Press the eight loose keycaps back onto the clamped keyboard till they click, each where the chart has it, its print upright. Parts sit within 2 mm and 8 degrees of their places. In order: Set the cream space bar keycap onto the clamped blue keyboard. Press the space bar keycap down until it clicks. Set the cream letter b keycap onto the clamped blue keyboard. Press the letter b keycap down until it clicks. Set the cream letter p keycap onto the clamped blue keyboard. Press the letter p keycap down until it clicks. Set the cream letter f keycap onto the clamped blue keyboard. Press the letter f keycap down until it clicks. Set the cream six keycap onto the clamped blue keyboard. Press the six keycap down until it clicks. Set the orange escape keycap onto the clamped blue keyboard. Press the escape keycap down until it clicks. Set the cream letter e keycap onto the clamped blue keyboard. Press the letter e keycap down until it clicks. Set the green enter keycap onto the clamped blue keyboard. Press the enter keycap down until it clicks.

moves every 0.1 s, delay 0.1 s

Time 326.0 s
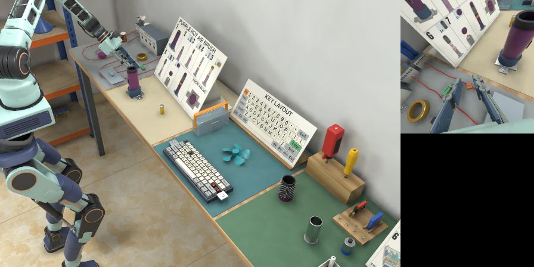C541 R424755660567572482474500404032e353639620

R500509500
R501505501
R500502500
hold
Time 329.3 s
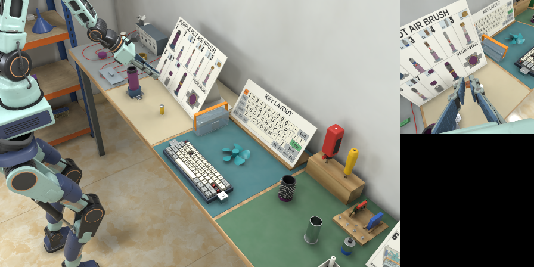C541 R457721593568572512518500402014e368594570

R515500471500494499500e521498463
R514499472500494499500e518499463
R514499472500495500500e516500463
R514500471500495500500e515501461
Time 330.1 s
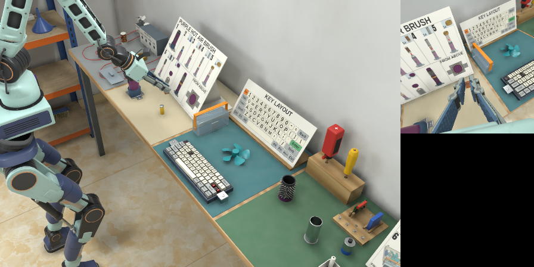C541 R470721569565572524534500406014e383594537

R517503463500494500500
R519507459500493500500
R522514454500491500500e508532423
R523521452501491500500e506546413
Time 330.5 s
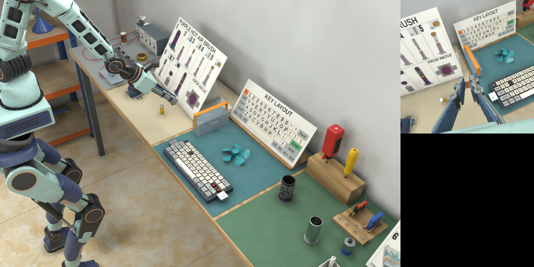C541 R478724553562573530544500410014e387600516

R522529452501492500500e505556417
R518535461500493500500
R512538474500495499500
R506536485500498499500
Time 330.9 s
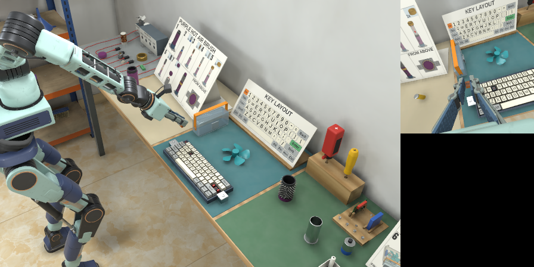C541 R487736535558572538555501416014e390622482

R503530492
R501522497
R500514499
R499507500
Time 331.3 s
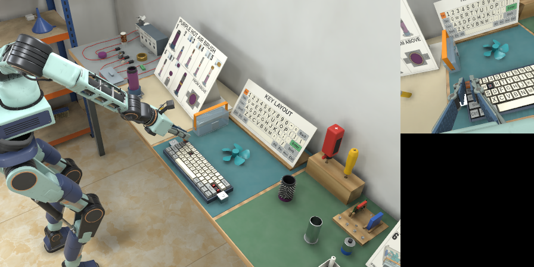C541 R489748532558572539555500417014e394634476

hold
R500501500
R500500500500499500500
hold
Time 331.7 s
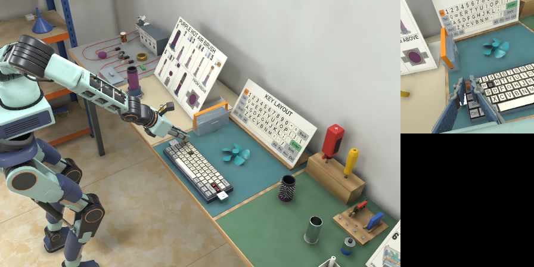C541 R488749532558572539555500417014e395635476

hold
hold
R501502502500500501500
R502504504
R502505504500499501500
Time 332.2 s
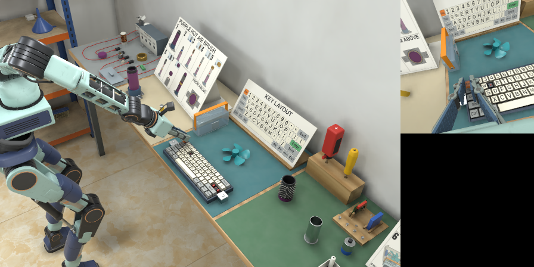C541 R489749532557572539556501417014e395635476

R501505503
R501505502
R501505502
R500504501
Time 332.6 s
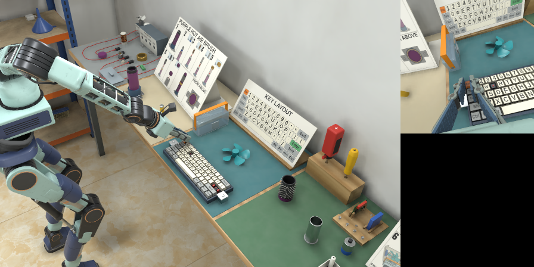C541 R489752534556573540557501418014e397637476

hold
R500501500
R500500500500500501510
hold
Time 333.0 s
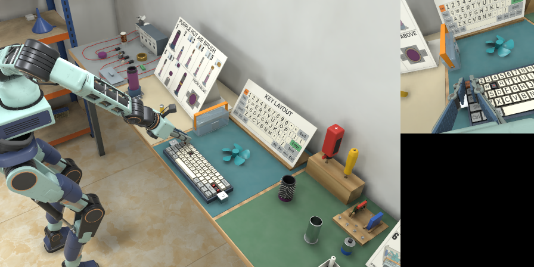C541 R489753534556573540557501418014e398637476

R500500500
hold
R500500500
R500498500
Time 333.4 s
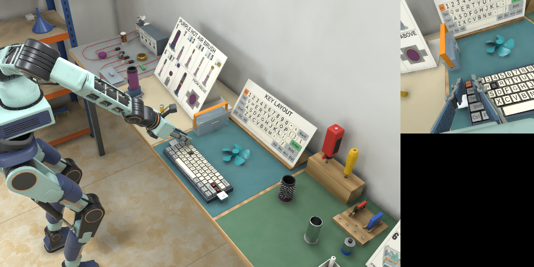C541 R489753534556573540557502418024e398637476

R500496500
R500496500
R500497500
hold
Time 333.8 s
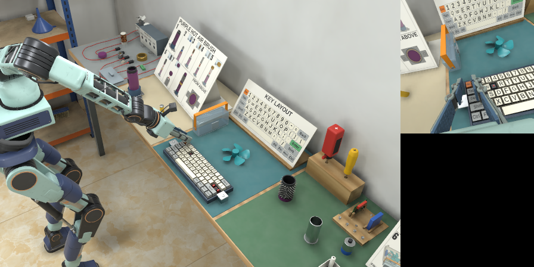C541 R489752534556573540557501418024e397636476

hold
hold
R501501501500500500483
R502502502
R501503501
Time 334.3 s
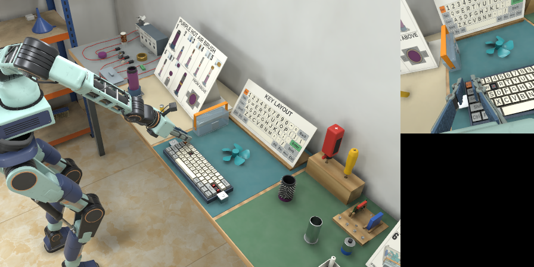C541 R489752534556573540557502418016e397636477

R500503500
R500503500
R500503500
R500504500
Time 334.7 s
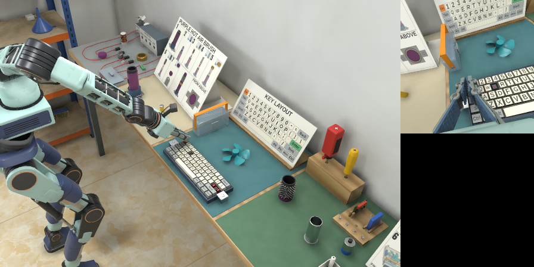C541 R490753535556573540557502418005e398637477

R500504499
R500507499
R500509499
R499511500
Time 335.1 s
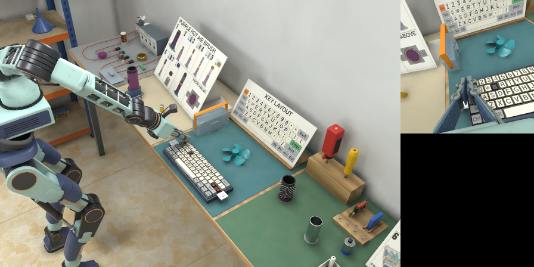C541 R490753534556573540557501418002e399638477

R499511500
hold
hold
R499505500
R499497500500499502526
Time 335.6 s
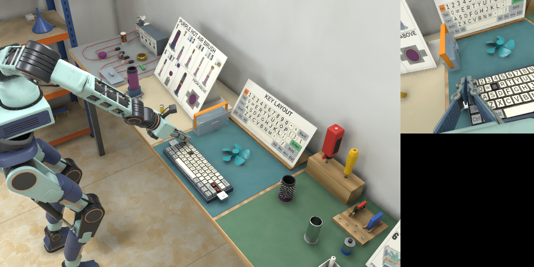C541 R490754534557572540557501418002e399639476

R498483503
R496467507500498500500
R491457515499494500500
R487454523499490501500
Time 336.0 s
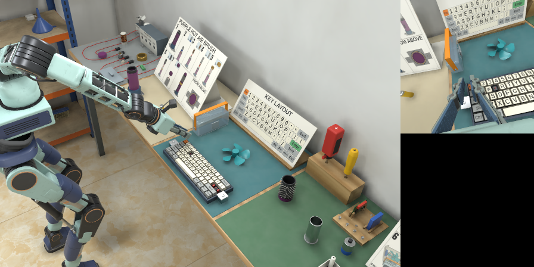C541 R489746536555573541558502419023e395633477

R482457533499486501500e482484499
R479463540499484501500e486492497
R476472545499482501500e494498498
R474478549499480502500e501502499
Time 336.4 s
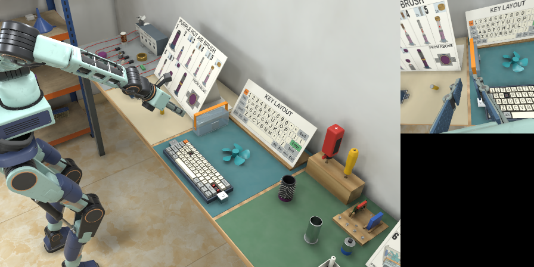C541 R481728549546574548572500431032e388625478

R473485551499479501500e509505502
R473490552499478501500
R473495553499478501500
R473498553499479501500
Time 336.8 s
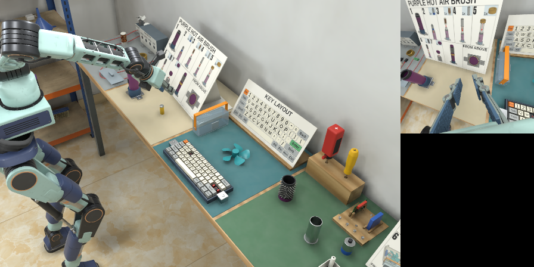C541 R469720570528577558590500456032e391625480

R472500554499479501500e527512515
R472500553499479501500e529514518
R472500553499478501500e530512523
R473500553498479500500e531510529
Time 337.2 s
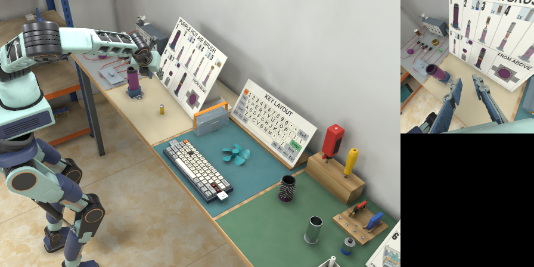C541 R457720594508578562599501486032e402629487

R472500555498479500500e531511533
R472499555499479500500e530511538
R473499554499479499500e528512541
R473499553499480499500e526513545
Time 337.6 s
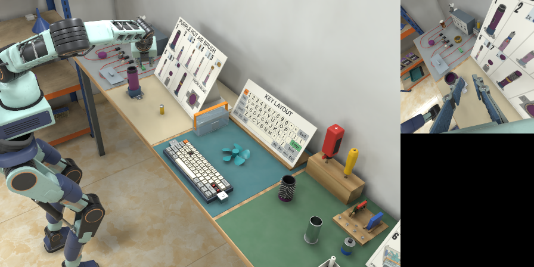C541 R444720617488580559598501519032e415633502

R472500554499479499500e524514550
R472500555498479499500e521515555
R472500554498480499500e517516558
R471501555499480499500e513518562
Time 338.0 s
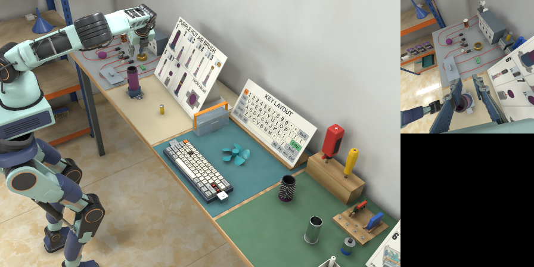C541 R432720641472582550587500549032e426639525

R473505553500480498500e507519563
R473509553500480498500e502522566
R472515553499481498500e496525568
R474522550499482498500e490528567
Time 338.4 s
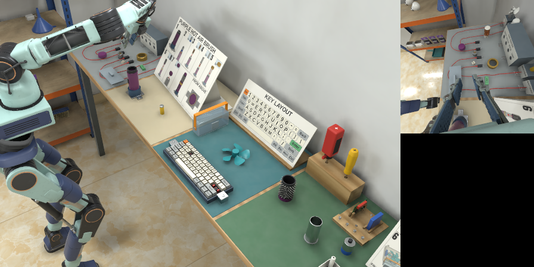C541 R419722664459583537568500574032e429648553

R476530545500483498500e485532563
R479537540500485499500
R485540530500490499500
R491537519501494499500
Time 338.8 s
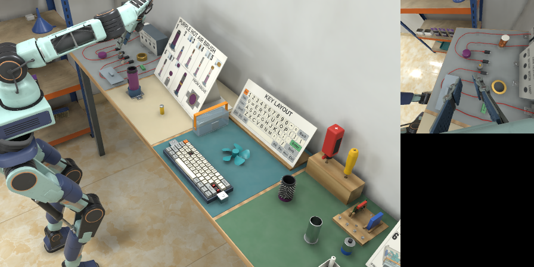C541 R408735684452584524546501589032e422662582

R496531510
R499525505501499499500
R501516502
R501509501
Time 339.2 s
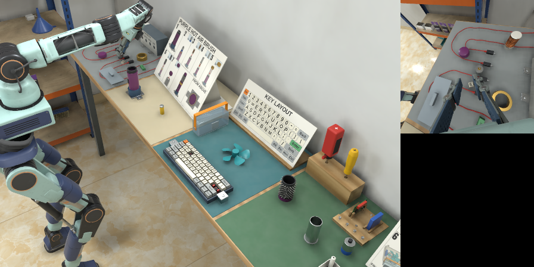C541 R405749689451585521540500592032e417672591

R501504500
hold
R500500500
hold
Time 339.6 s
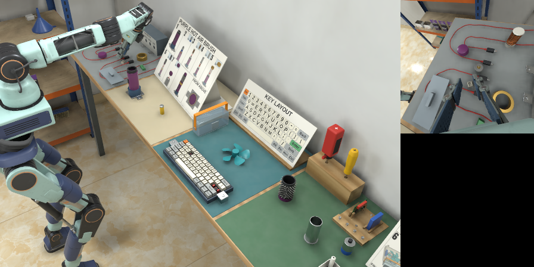C541 R405751690452585521540500592032e417673592

hold
hold
R501500500500501500500
hold
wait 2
